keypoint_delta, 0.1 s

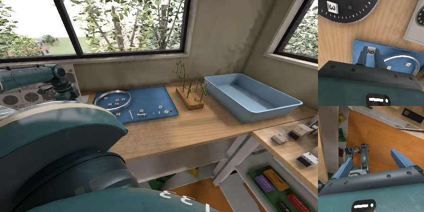R 447 85 -81, 0 100 0, 71 0 -71, 110. L -456 385 466, 0 100 1, -19 -1 98, 21. Base. Head 45 38. Camera 489, 0 62 79, 100 0 0

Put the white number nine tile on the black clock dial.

R500500500 L449500461502500489498500511 B500500500
